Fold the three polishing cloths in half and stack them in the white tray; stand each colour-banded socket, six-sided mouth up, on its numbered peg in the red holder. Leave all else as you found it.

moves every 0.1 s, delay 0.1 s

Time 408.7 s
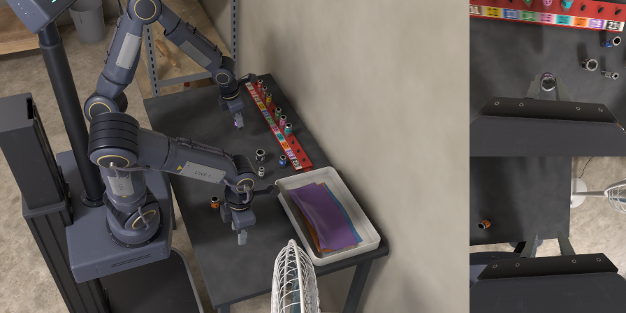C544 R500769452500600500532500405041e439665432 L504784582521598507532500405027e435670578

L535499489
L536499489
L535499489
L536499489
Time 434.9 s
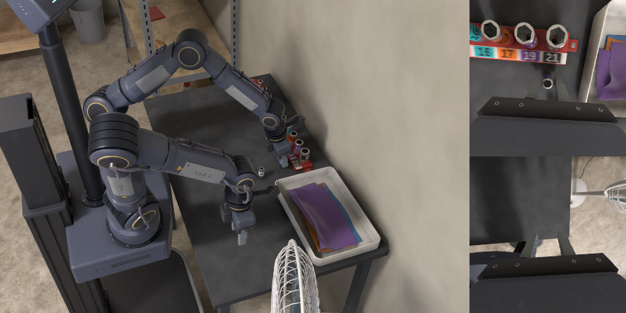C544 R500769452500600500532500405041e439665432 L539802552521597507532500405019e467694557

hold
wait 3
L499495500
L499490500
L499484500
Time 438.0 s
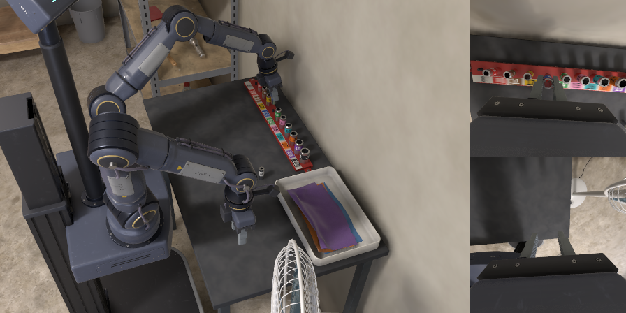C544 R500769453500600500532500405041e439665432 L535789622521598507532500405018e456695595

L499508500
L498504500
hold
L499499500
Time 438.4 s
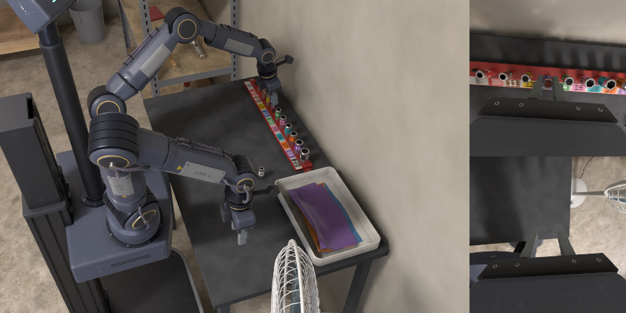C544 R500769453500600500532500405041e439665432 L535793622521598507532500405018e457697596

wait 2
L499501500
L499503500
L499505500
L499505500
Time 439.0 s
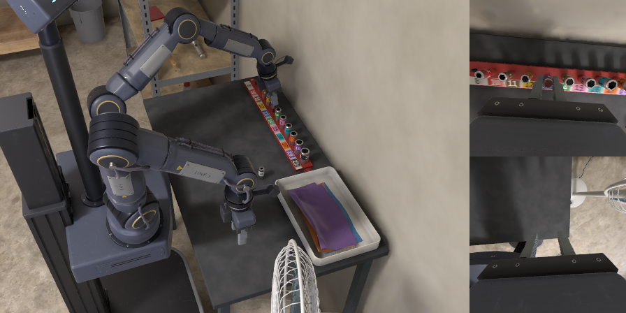C544 R500769453500600500532500405041e439665432 L535794622521598507532500405018e458698596

L499505500
L499505499
L499505499
L499504500
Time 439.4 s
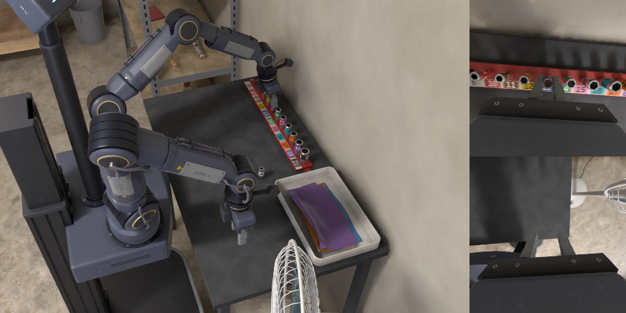C544 R500769453500600500532500405041e439665432 L535796622521598507532500405018e458699596

L499503500
L499502500
L499502500
L499502500
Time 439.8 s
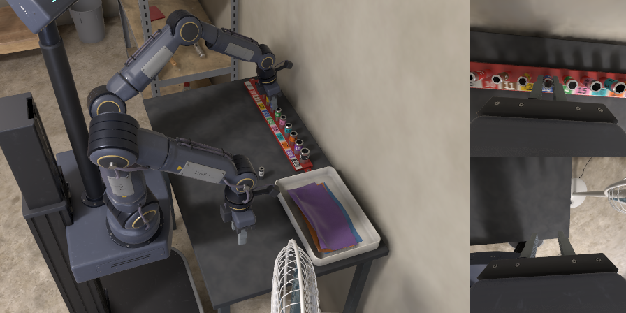C544 R500769453500600500532500405041e439665432 L535798622521598507532500405018e459700596

hold
L499500500
hold
hold
L499500500500500500514
L499500500500500500508
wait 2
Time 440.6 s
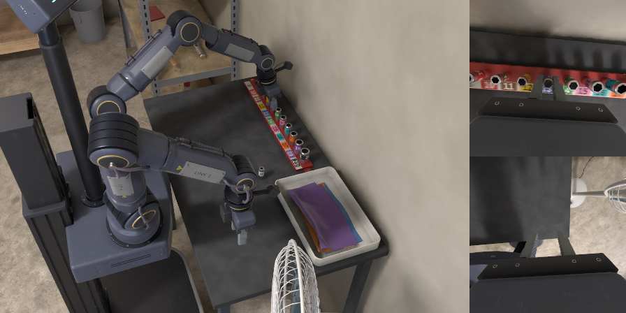C544 R500769452500600500532500405041e439665432 L535799622521597507532500405018e459700597

hold
hold
L500497499
L500494499
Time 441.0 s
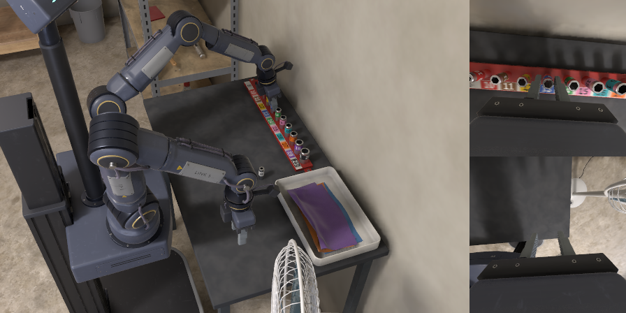C544 R500769453500600500532500405041e439665432 L535799622521598507532500405026e459700597

L499489500
L499485500
L499481499
L499476498
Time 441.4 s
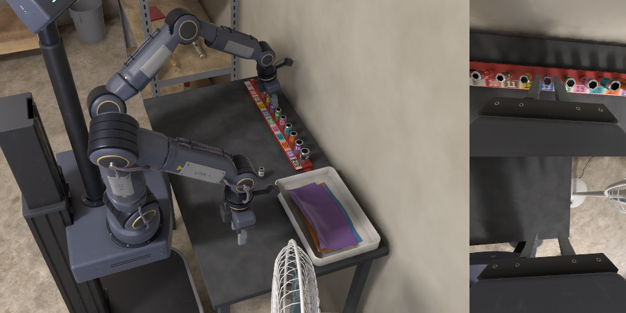C544 R500769453500600500532500405041e439665432 L535794622521598507532500405026e458698596

L497477491500500500509
L495484479
L494490469
L493495464500500499500
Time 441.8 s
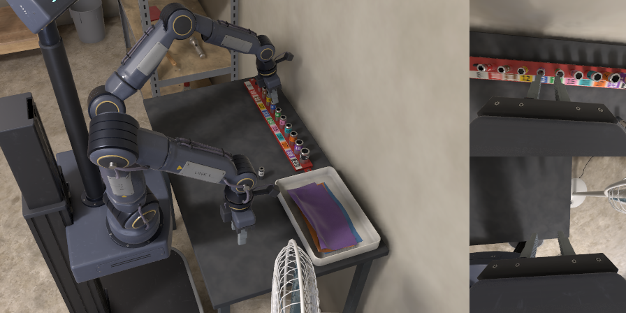C544 R500769453500600500532500405041e439665432 L534786616521597507532500405028e455692593

L492498462
L492499463
L493500462500500499500
L493499461
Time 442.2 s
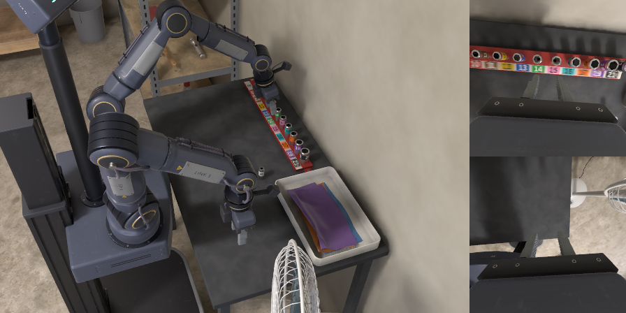C544 R500769452500600500532500405041e439665432 L531785599522597507532500405035e453686586

L492499461501500499500
L492499463
L492499462500500499500
L492499462
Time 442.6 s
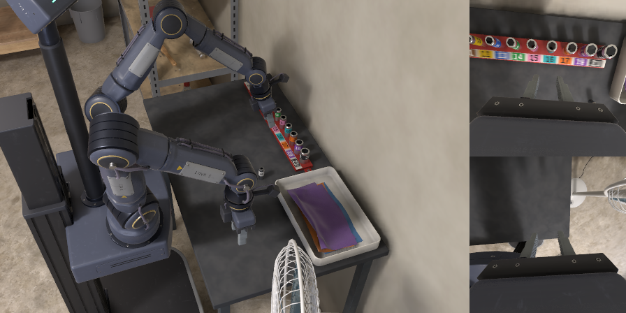C544 R500769452500600500532500405041e439665432 L528785583524597508532500405035e452681576

L493499462500500499500
L493499463
L492500461500500499500
L492500462
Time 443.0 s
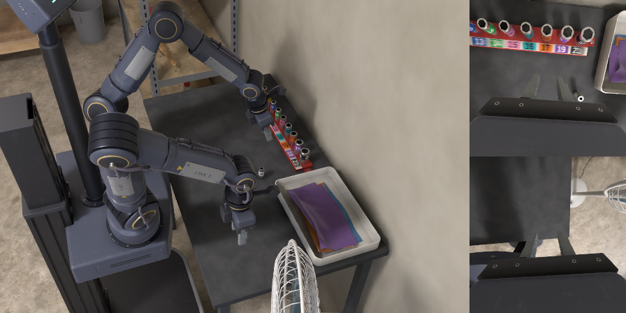C544 R500769452500600500532500405041e439665432 L525785566525596508532500405035e451678567

L492499463
L492499463
L493501464500500499500
L494505468
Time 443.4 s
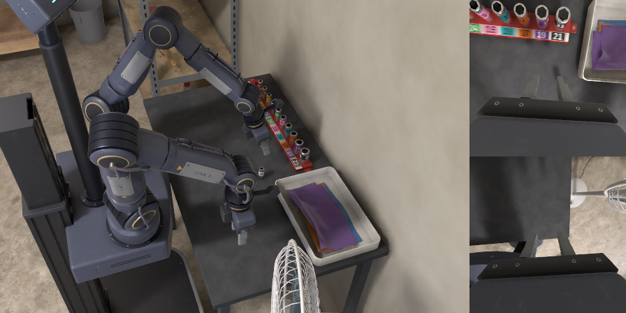C544 R500769452500600500532500405041e439665432 L522785549526596508532500405035e450676556

L494511476500500500500
L496519486
L498522494
L498522499
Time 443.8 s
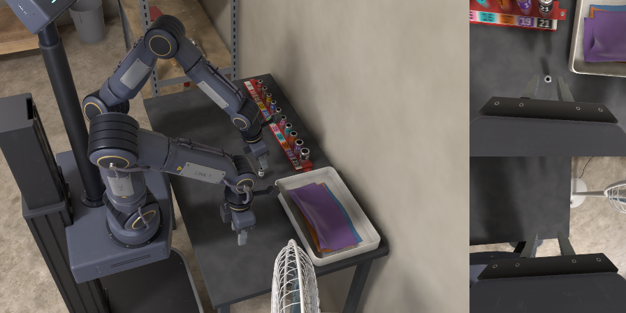C544 R500769452500600500532500405041e439665432 L520792540526596509532500405035e451678548

L499518501
L499515501
L499511501
L499509501
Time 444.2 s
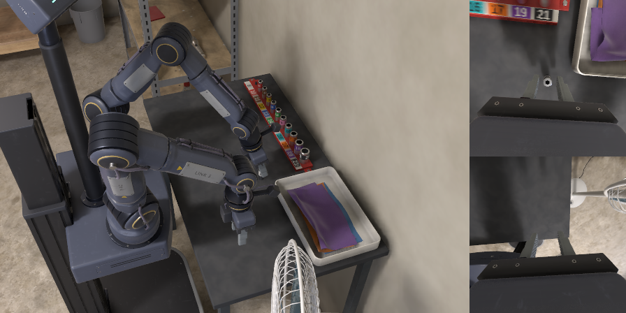C544 R500769452500600500532500405041e439665432 L520800539526596509532500405035e456682545

L499505500
L499502500
hold
hold
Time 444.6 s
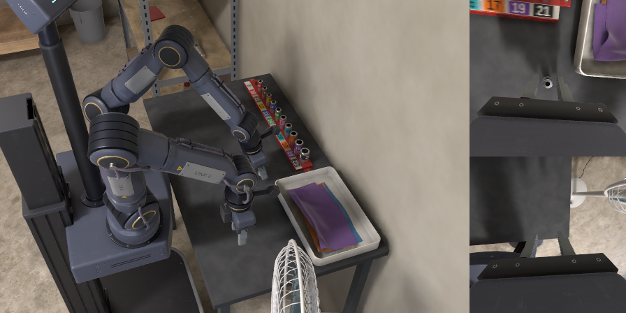C544 R500769452500600500532500405041e439665432 L520802539526596509532500405035e457684545

L499499501500500500487
hold
hold
hold
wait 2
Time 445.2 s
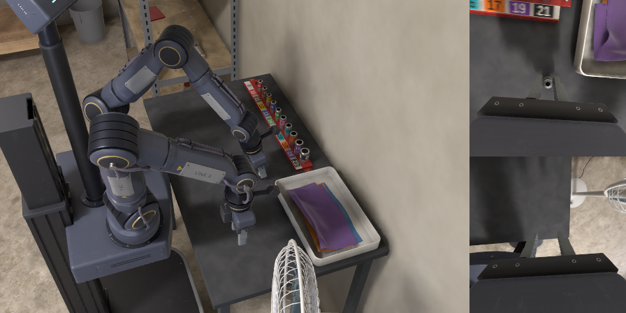C544 R500769452500600500532500405041e439665432 L520802540526596509532500405022e457684545

L499499500500500500486
hold
hold
hold
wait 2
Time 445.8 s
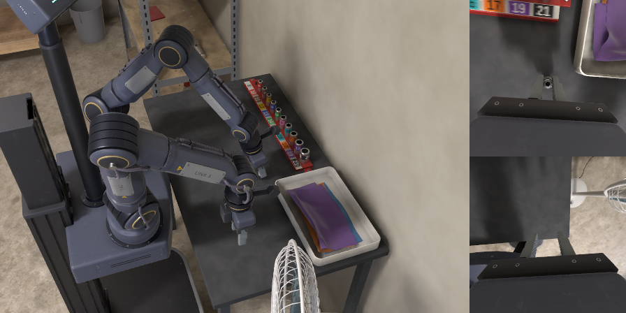C544 R500769452500600500532500405041e439665432 L520802539526596509532500405017e457684545

L499496501
L499492501
L499488500
L499485500
L499481501e492491509
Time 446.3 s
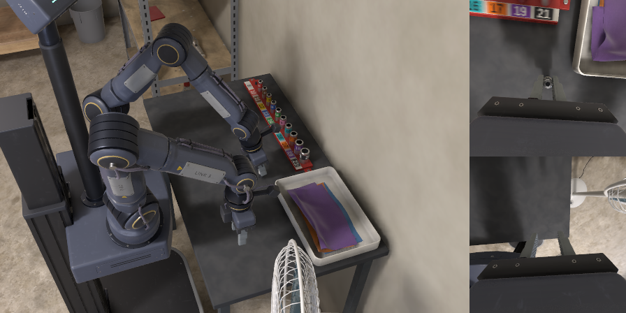C544 R500769452500600500532500405041e439665432 L520799539526596509532500405017e456682545

L499478501
L499474502
L499472504
L498477515
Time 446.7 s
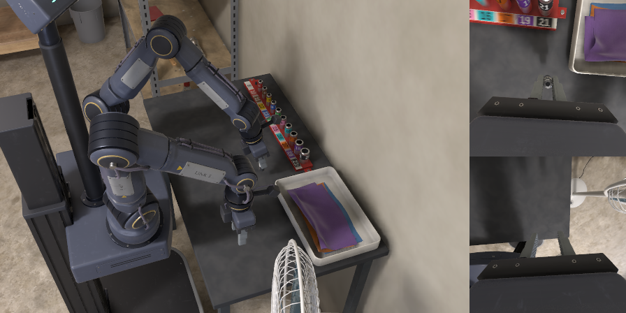C544 R500769452500600500532500405041e439665432 L520790540526596509532500405017e451678549

L498484527
L499491536
L499497540
L499500540
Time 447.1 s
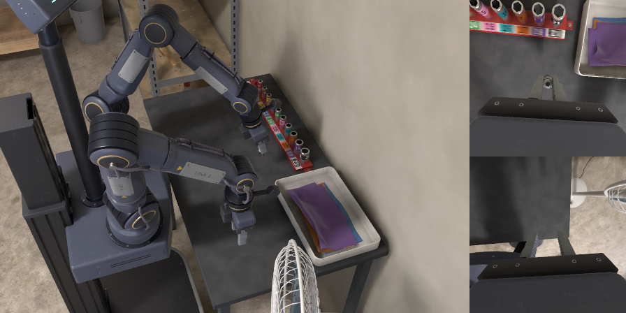C544 R500769452500600500532500405041e439665432 L520782550526596508532500405017e447674557

L499500540
L499499540
L499499540
L499499541
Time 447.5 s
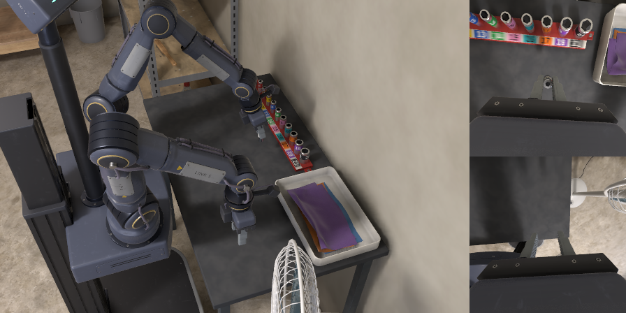C544 R500769452500600500532500405041e439665432 L520783568526596508532500405017e446675567

L499499540
L499499540
L499499540
L499499540
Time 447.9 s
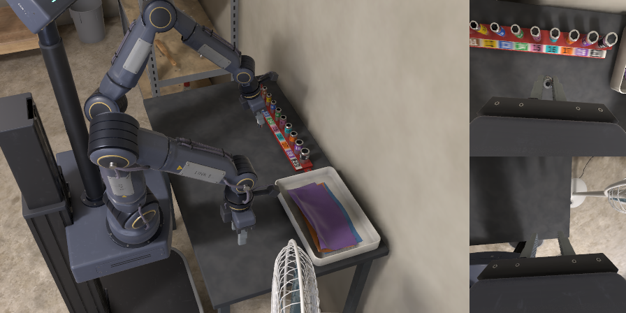C544 R500769452500600500532500405041e439665432 L520783585526596509532500405017e445676577

L499499540
L499499540
L499499541
L499500540
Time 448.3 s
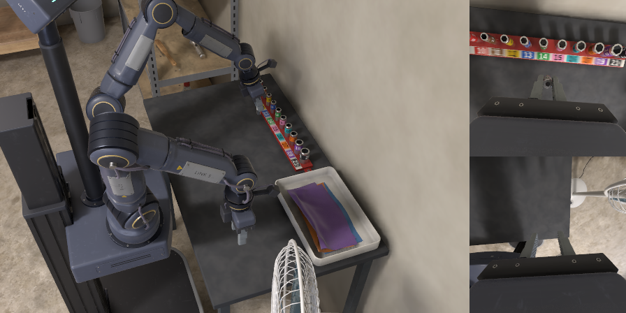C544 R500769452500600500532500405041e439665432 L520782603526596509532500405017e443679587

L499500539
L499499539
L499499540
L499499540
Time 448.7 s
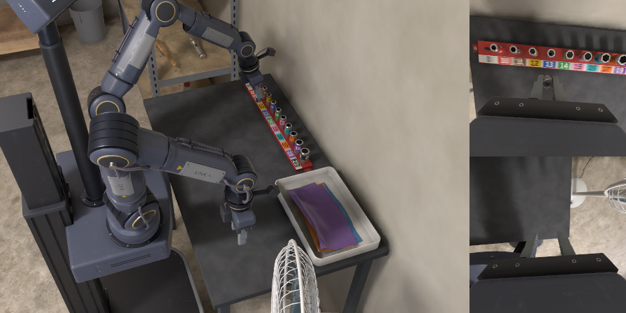C544 R500769453500600500532500405041e439665432 L520783621526596508532500405017e443683595

L499499540
L499499540
L499499540
L499499538
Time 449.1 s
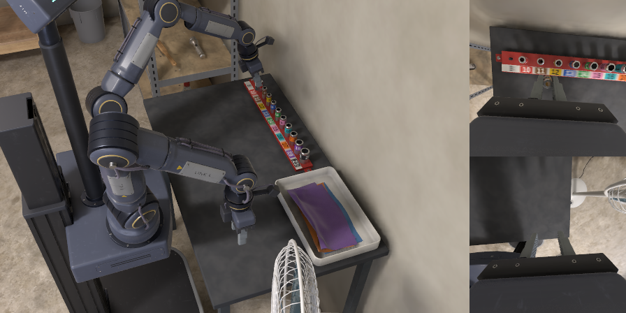C544 R500769453500600500532500405041e439665432 L520783639525596508532500405017e443689603

L499499537
L500499535
L500500531
L499503528
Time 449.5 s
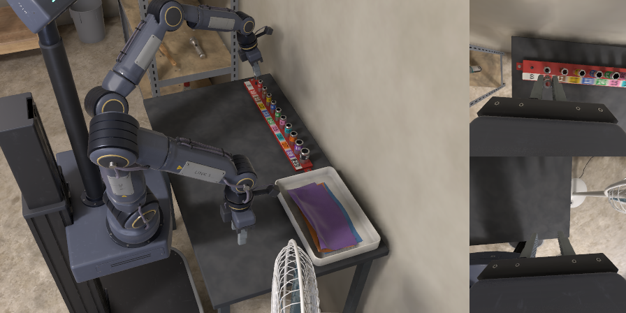C544 R500769453500600500532500405041e439665432 L520783655526596508532500405017e444697610

L499506523
L499511515
L499514507
L500515503
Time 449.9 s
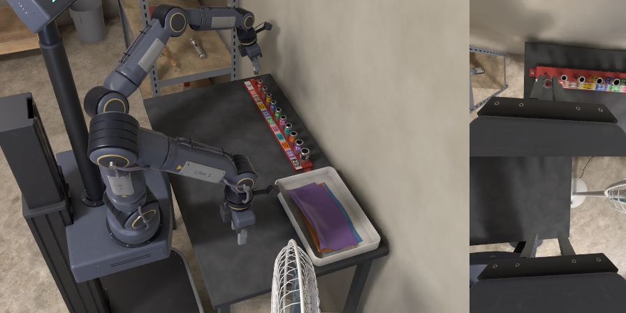C544 R500769453500600500532500405041e439665432 L520786665526596508532500405017e446704614

L500513501
L499509499
L499506499
L499503499
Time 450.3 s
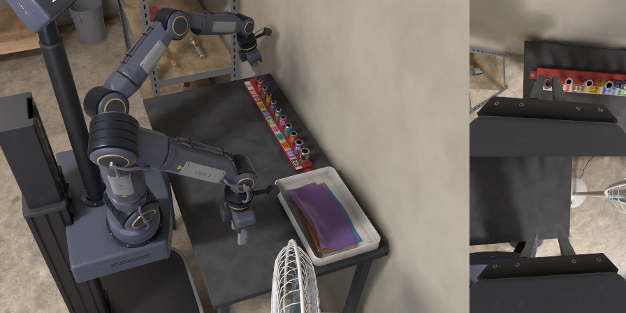C544 R500769453500600500532500405041e439665432 L520792666526596508532500405017e447708616

hold
hold
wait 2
L499500500
L499502500
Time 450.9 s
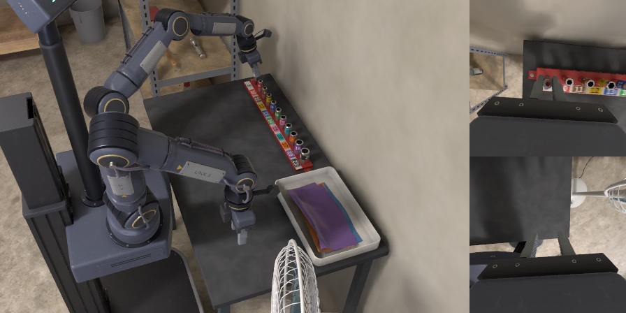C544 R500769453500600500532500405041e439665432 L520793666526596509532500405017e447708616

L499504499
L499505499
L499505499
L499504499
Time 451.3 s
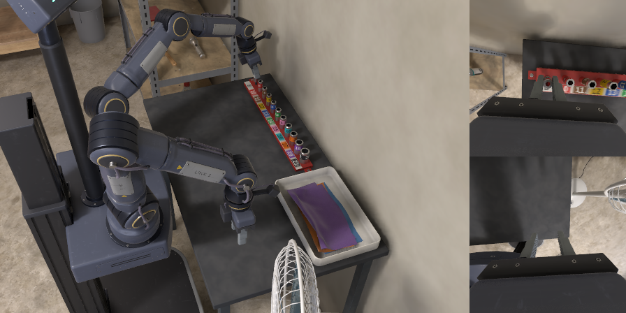C544 R500769453500600500532500405041e439665432 L520795666526596509532500405017e448709616

L500504499
L499504500
L499503500
L499502499
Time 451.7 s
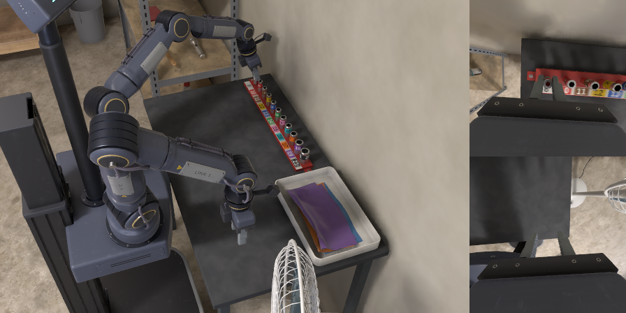C544 R500769453500600500532500405041e439665432 L520797666526596509532500405017e448710616

L499502499
L499501499
L499500500
L499500500
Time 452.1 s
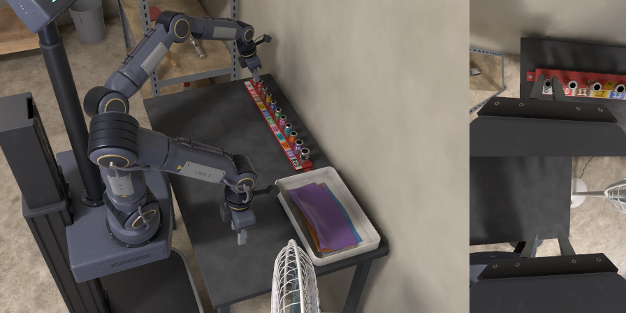C544 R500769453500600500532500405041e439665432 L520799666526596509532500405017e448711617

hold
hold
L499500499500500500515
L499500499500500500510
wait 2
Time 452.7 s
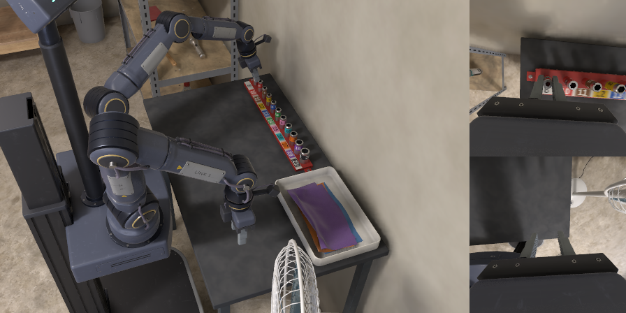C544 R500769453500600500532500405041e439665432 L520799666526596509532500405021e448711617

L499499500
hold
L499496500
L499492499
L500486499
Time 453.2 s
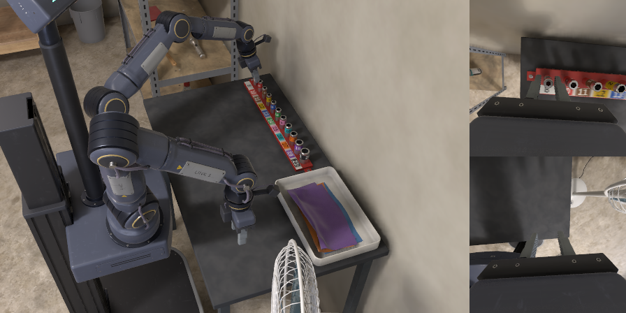C544 R500769453500600500532500405041e439665432 L520798666526596509532500405027e448711617

L499481499
L499475498
L498470496
L497469488500500499540
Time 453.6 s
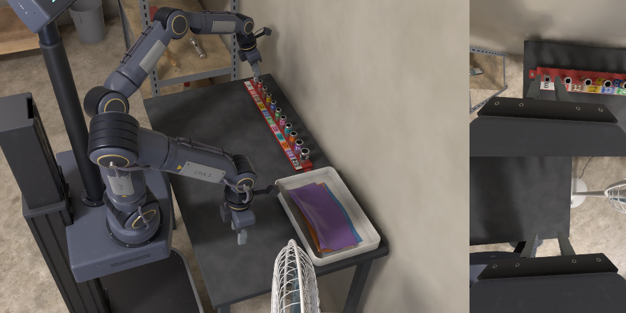C544 R500769453500600500532500405041e439665432 L520789665526596509532500405027e447707615

L494473477501500498540
L492478468501500497540
L491482465501500497540
L491483464501500497540
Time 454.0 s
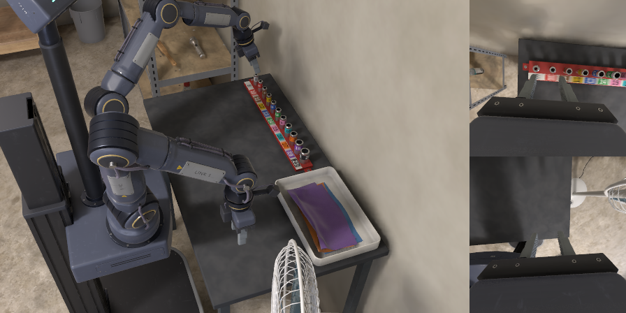C544 R500769453500600500532500405041e439665432 L518778655529595510532500405053e441694610

L491483463501500497540
L491484464500500498540
L491484463500500498530
L491484463501500497500
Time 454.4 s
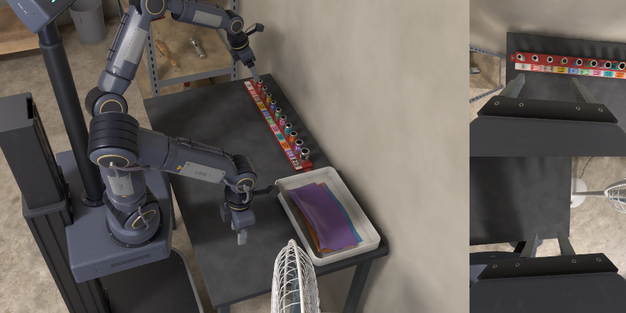C544 R500769453500600500532500405041e439665432 L514772639533594511532500405101e433681602

L491484464501500497500
L491484464501500498500
L491486468501501498500
L492487470500501498500
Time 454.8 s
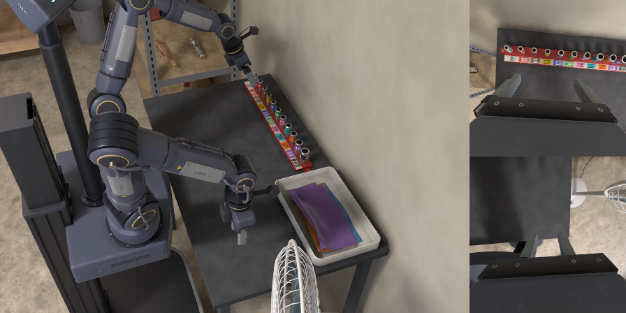C544 R500769453500600500532500405041e439665432 L510765623537592513532500405110e425673594

L494489476500500498500
L495492482
L496494487500500499500
L497496492
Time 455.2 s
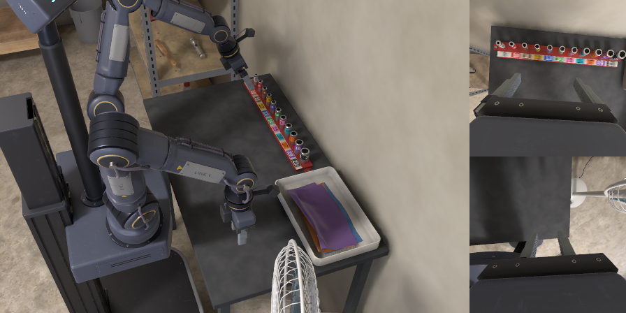C544 R500769453500600500532500405041e439665433 L508761614539591513532500405110e419669589

hold
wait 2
R499499500500500500540
R499499500500500500540
R499500500500500500540
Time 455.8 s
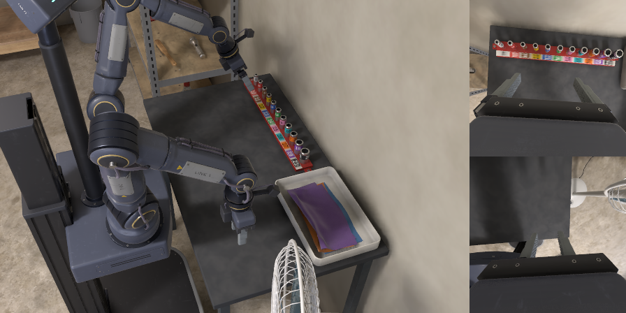C544 R500769453500600500532500405041e439665433 L508760612540591513532500405110e418668588

R499500500500500500540
R499500500500500500540
R499499500500500500540
hold
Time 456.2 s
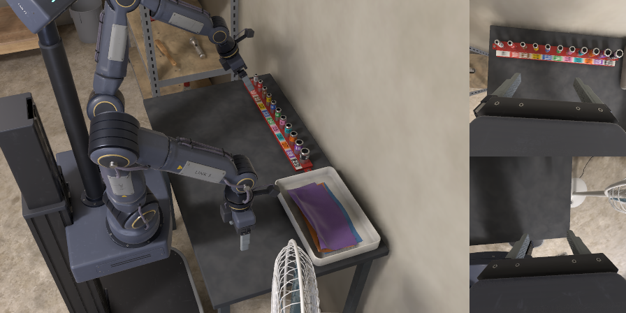C544 R500769453500600500532500405085e439665433 L508760612540591513532500405110e418668588

hold
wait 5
R499500499
hold
hold
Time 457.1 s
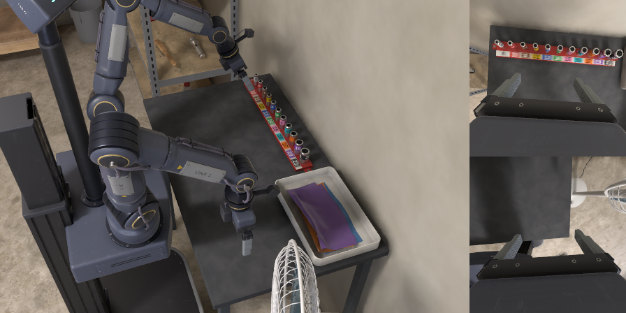C544 R500769453499600500532500405110e439665433 L508760612540591513532500405110e418668588

hold
hold
hold
hold
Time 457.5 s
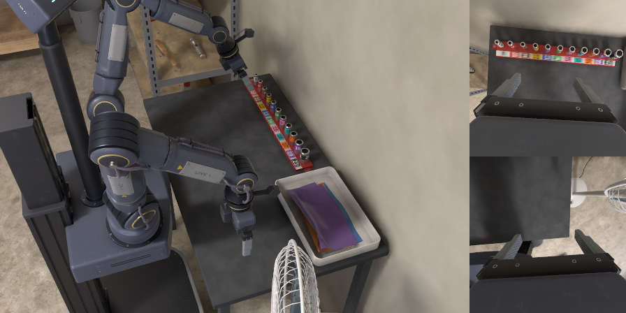C544 R500769452499600500532500405110e439665433 L508760612540591513532500405110e418668588

hold
hold
hold
hold
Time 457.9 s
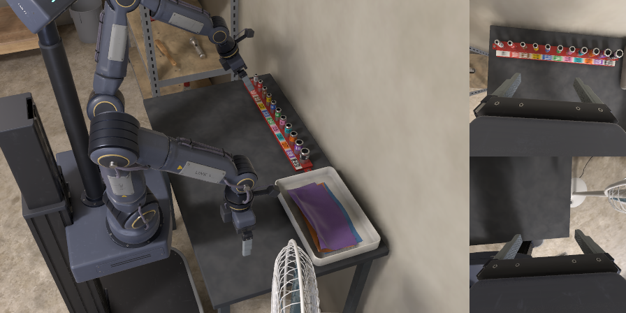C544 R500769452499600500532500405110e439665433 L508760612540591513532500405110e418668588

done
